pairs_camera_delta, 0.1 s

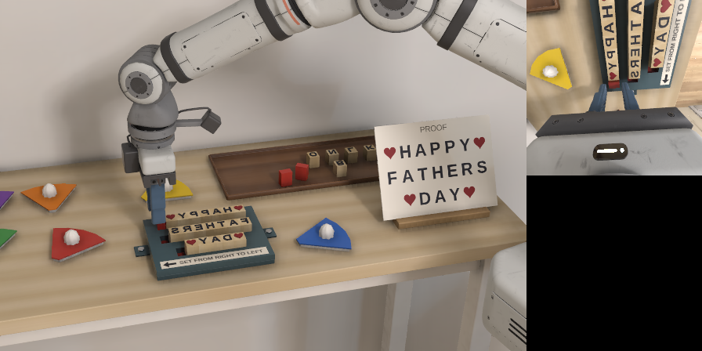R -164 52 1298, -2 86 51, 27 49 -83, 28. Base. Camera 743, 1 -87 -50

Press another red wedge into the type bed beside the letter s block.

position x=+13 y=-23 z=-4 rotation rx=-0.1 ry=-4.7 rz=-3.0 | base forward=+0 left=+0 turn_left=+0.0
